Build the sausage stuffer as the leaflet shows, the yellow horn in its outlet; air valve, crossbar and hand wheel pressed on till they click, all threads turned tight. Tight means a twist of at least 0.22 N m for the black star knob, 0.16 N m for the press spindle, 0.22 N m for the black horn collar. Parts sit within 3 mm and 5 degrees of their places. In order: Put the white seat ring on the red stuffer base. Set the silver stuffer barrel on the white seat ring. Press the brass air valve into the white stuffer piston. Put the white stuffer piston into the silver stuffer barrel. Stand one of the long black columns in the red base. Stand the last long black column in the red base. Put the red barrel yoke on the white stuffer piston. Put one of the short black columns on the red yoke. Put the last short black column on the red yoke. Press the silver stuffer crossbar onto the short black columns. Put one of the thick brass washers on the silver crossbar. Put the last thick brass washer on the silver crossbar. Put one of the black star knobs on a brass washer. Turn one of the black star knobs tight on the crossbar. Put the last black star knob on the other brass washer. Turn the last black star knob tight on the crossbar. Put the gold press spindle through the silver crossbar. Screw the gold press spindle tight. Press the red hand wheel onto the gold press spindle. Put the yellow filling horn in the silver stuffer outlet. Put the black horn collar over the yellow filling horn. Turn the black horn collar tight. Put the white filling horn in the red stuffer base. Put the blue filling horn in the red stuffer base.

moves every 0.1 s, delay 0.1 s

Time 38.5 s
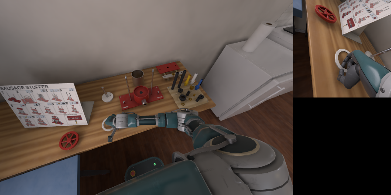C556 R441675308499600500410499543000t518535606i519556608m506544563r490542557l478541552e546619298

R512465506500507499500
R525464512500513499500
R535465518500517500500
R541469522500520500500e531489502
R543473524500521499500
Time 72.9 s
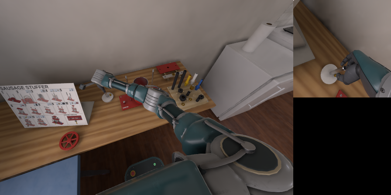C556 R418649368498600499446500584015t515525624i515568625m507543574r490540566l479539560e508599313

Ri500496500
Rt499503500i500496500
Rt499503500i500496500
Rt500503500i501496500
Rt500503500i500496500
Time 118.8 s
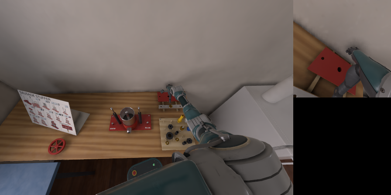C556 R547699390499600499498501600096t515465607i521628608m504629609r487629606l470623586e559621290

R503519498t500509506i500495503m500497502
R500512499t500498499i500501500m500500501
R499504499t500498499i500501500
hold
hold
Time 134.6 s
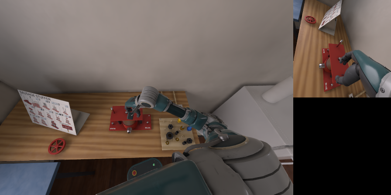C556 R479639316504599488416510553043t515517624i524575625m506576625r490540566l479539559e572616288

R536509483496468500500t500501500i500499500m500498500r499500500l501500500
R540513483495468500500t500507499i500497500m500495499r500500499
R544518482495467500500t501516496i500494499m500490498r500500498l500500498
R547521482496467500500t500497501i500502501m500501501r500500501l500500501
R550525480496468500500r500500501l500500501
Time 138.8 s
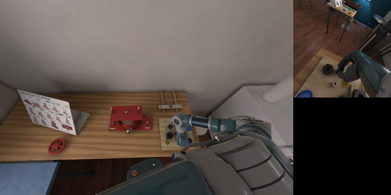C556 R563700287524597501501501400013t514531625i524558626m506561626r490540563l479539557e596601277

Rt504519494l500500498
R499497499r500500497l500500498
R499487499t504520493i497489496l500500498
R499476499m500490496r500501497l500501498
R496472500500503500500t504521493i497488496l500501498
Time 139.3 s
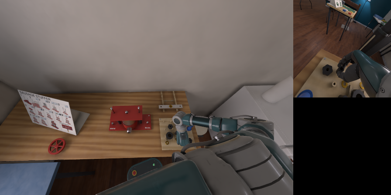C556 R562694287524597501501501400013t514532624i525558626m506561625r490540559l479540553e599598278

R490473501500507500500t504522492i497487495m500489495r500501498l500501498
R477468505500516500500t504523492
R465462508500525500500t504524491r499501499l500501499
R458458511500531500500
R455458511499533500500i497487495
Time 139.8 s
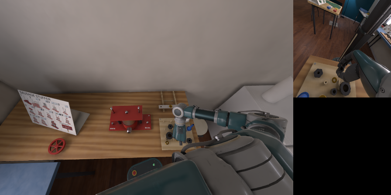C556 R549675291523597492467501406012t514532624i525557626m507561625r490542557l478542551e601592279

R454458511499533500500r500501499
R454458512500533501500
R453459513500533501500
R452460514500533500500
R450461515500534500500
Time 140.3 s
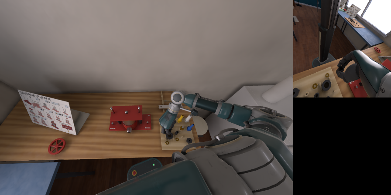C556 R524652297514597479418499442012t514532624i525557626m507561625r490542556l478542551e601591282

R449462516500534501500
R448463517500533501500
R447465518500533501500
R446470519500533501500e477521512
R444474520500533500500
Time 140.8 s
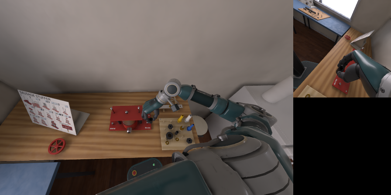C556 R496633307498596474400498500012t514532624i525557626m507561625r490542556l478542551e593597288

R443479520500533500500t505524491m499488494r500501500
R441483520501533500500
R440486520501533500500
R440489520501533500500
R441494520501533500500
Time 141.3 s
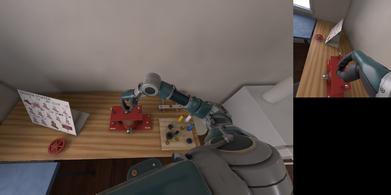C556 R468624318485596477415499553012t515532624i525557626m506560625r490543556l478542551e573609297

R444498519501531500500
R453505515501526500500
R465512510501519499500
R482517505501511499500
R494517501
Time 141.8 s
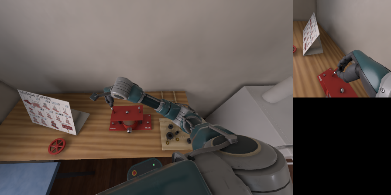C556 R444626328476596485448500585012t515532624i525557626m506560625r490543556l478542551e543618300

R499511498
R500504498501500500500
hold
hold
R499500499t505524491i496486494m499489495
hold
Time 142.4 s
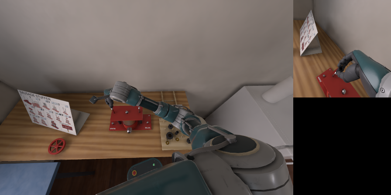C556 R443630328475596486449499586012t515532624i525557626m506560625r490543556l478542551e542620298

hold
hold
hold
hold
hold
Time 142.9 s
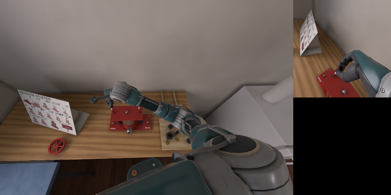C556 R443630328475596487449499586012t516532625i524558626m506560625r490543556l478542551e542620298

hold
R499500497501500500500
R497501496502500501500t503524491m500490495
R497502496503500501500
R498503497
R499504498
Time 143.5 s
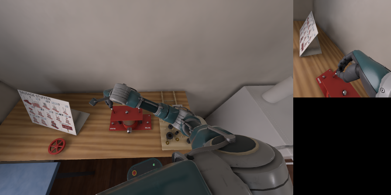C556 R442631327474596489449496586012t516532625i524558626m506560625r490543556l478542551e542620297

R499504498
R500504498
R500504498
R499503499
R499502499
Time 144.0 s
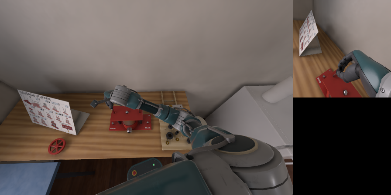C556 R442633327474596489449496586012t516532625i524558626m506560625r490543556l478542551e542621296

hold
Rt502524491
hold
R500505498
R499515498
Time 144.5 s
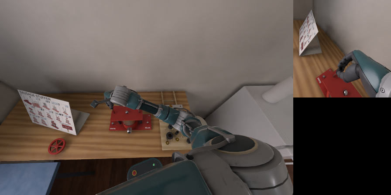C556 R442633327474596489449496586012t515532624i524558626m506560625r490543556l478542551e542621296

R499524498
R499529498
R499527498
R499522498
R499515498
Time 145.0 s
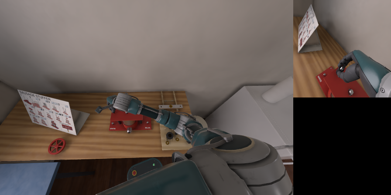C556 R442646327474596489449496586012t514532624i524557626m506560625r490543556l478542551e544624292

R499510498
R499505498
hold
hold
Rt503518494i498490496m500491496
R499500499500499500500t501506499i499496499m500497499
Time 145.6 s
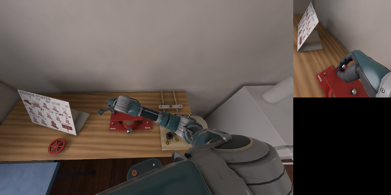C556 R442650327474596489449496586012t514532624i524557626m506561625r490543556l478542551e545625290

Rt500499500i500501500m500501500
Rt500499500i500501500
Rt500499500i500502500m500502500
Rt500498500i500502500m500502500
Rt501495500i500507500m500506500r500499501l500499501
R502492499t501490500i499513500m500511500r500500503l500500503
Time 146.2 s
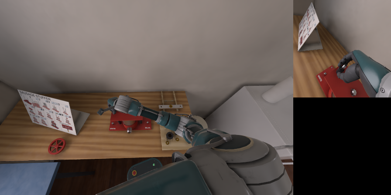C556 R442650327474596489449496586018t513529625i524560626m506563625r490543556l478542551e545625290

R506478501500501500500t501493500m500508500r500499504l500499504
R512465502500498500500r500499503l501497504
R520458500500491500500r500497504l501498505
R529462497500483500500i500500499r500498504
R536474492500475499500l500500503
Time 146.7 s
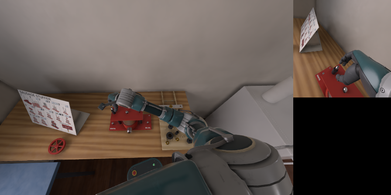C556 R448637328475596488444496583037t514521625i523573626m506573625r490541561l478539556e550621295

R539485488500469499500r500500502
R539492486499467499500r500500502
R540498485499467499500r500500502
R542503485500467500500
R545507485500467500500
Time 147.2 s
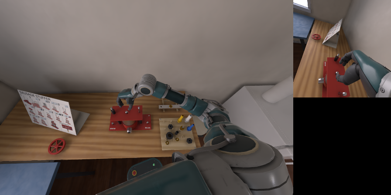C556 R471630320488597478407496536037t514521625i523572625m506573625r490540565l478539559e577604299

R548511484499467499500
R551516484499467499500
R554520484499467499500
R556524485500467499500
R555528486500467499500
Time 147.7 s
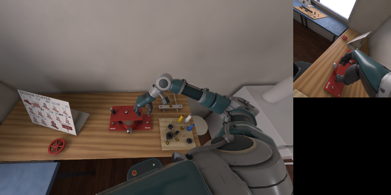C556 R495637313502597476402497482037t514521625i523572625m506573625r490540566l478539559e589595295

R553532487499467499500
R550534488499467499500
R547537490500467499500
R546541492500466498500
R544543493500466498500
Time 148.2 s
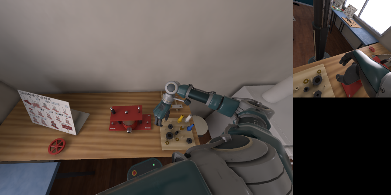C556 R524654307515597483430498429037t514521625i523572625m506573625r490540566l478539559e595592290

R541545495500467498500
R539546495500468498500
R537544496501470499500
R531539497501474499500
R522531497500481499500
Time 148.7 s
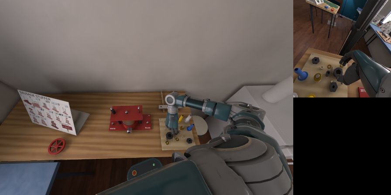C556 R546678306523597496482500402037t514521625i523572625m506573625r490540566l478539559e592597290

R513524498500488499500
R505520498
R501514498
hold
hold
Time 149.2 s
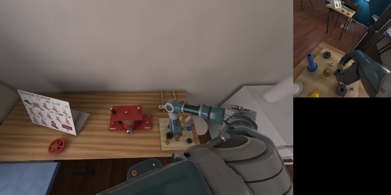C556 R552691306524597501501501400037t514521625i523572625m506573625r490540566l478539559e589601289

hold
hold
R499500499
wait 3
R499510498
R498519497
R499520498
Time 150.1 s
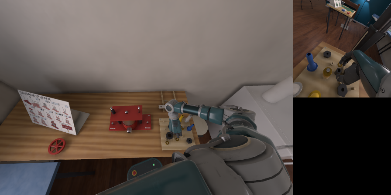C556 R552693306524597501501501400037t514521625i523572625m506573625r490540566l478539559e588602289

R499515499t501504500i500498500m500497500
R500507499t501506500i500496500m500495500
Rt500506500m500495500
Rt500505500i500496500m500495500
R499500499t500505500i500496500m500495500
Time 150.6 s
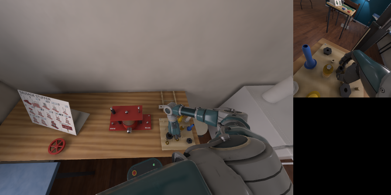C556 R552700305525597501501501400027t515526625i523569625m506568625r490540566l478539559e585605289

Rt500505500i500496500m500495500
Rt500505500i500496500m500495500
Rt500505500i500496500m500495500
Rt500501500i500496500m500497500
Rt500503499i501500500m500499499
